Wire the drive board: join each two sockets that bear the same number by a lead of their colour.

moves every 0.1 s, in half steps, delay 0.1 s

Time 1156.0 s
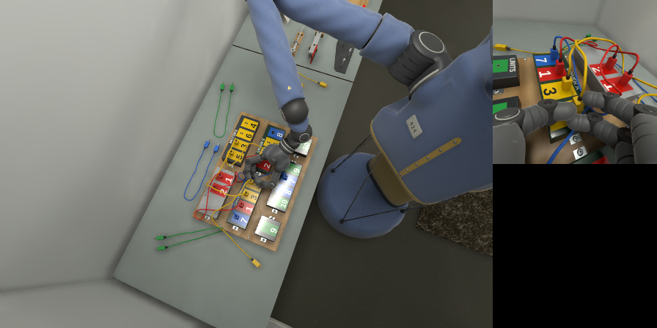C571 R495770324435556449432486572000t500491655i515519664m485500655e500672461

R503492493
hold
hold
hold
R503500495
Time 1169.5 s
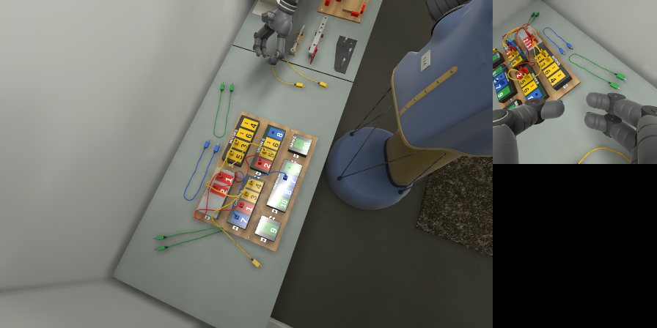C571 R506729432460578453453527584027t500474659i515524660m485524660e590649569

hold
hold
R531498502502506481500
R561496508507512462500
R571496508510516451500
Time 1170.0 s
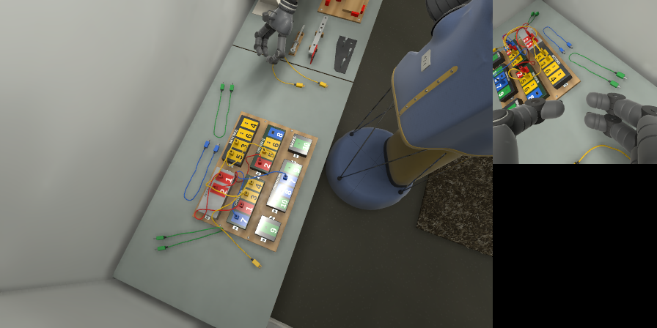C571 R508729433463580453455529585027t500474659i515524660m485524660e590649569

R565502507514518446500e473456459
R556508505515520444500e465454450
R552512506519522443500
R548516505521522445500
R546520503522522447500
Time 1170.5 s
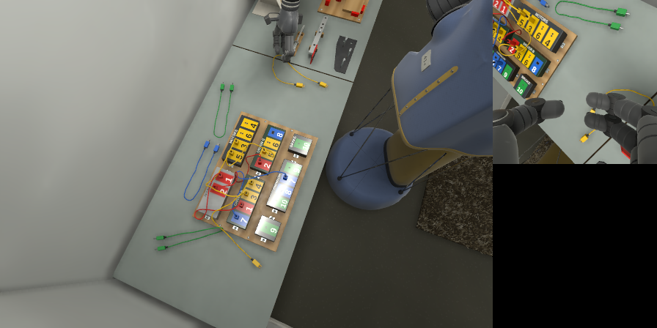C571 R525731436496594467485532594027t500474659i515524660m485524660e584638558

R544526503524522448500
R542532504526520448500e435482421
R537538501528520449500e438466405
R535546499531520451500e436470397
R531556500533520452500e432476387
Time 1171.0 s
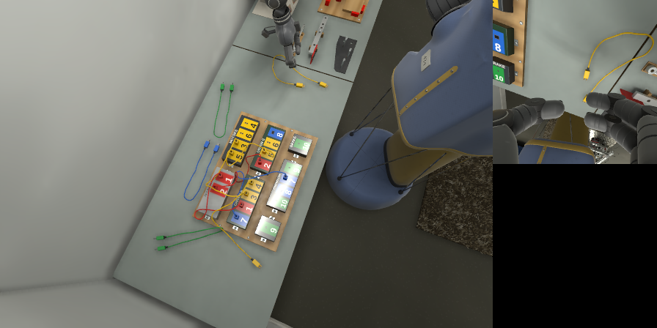C571 R536738438535593485514511598027t500474659i515524660m485524660e570632540

R525560503532518457500e431494392
R519556502524512469500e442512418
R516546501514506481500
R511524502
R506506499
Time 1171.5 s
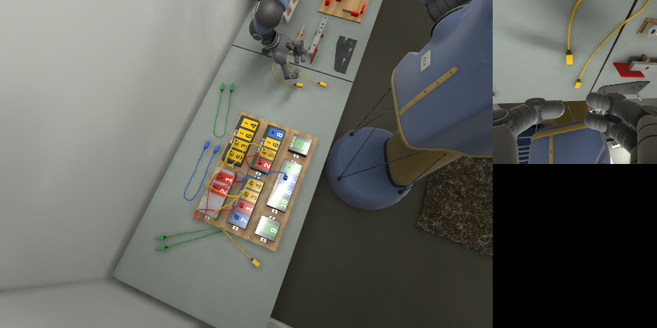C571 R543752440562579499526481595027t500474659i515524660m485524660e556632518

R504498497502500500500
hold
hold
R502526498500496502500t500501500
R504556499498492502500t500503499i500498499m500498499
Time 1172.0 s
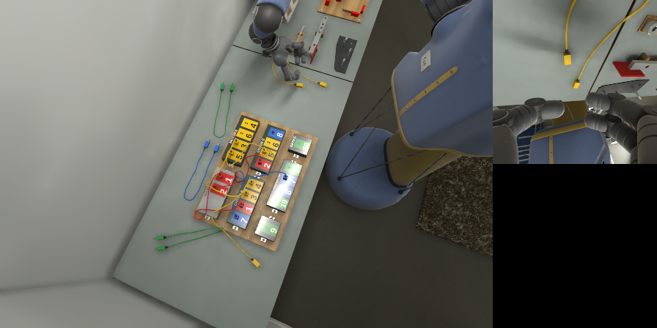C571 R543753440563578500526479594027t500474659i515524660m485524660e555632516

R504578501500490500500t500501500i500499500m500499500
R504582501500488500500t500503499i500497499m500498499
R504572501500488502500t500505498i500495498m500496499
R504556499500492502500t500500501i500499500m500499500e478528484
R506542501500496502500t500498501i500501501m500500501e485520489
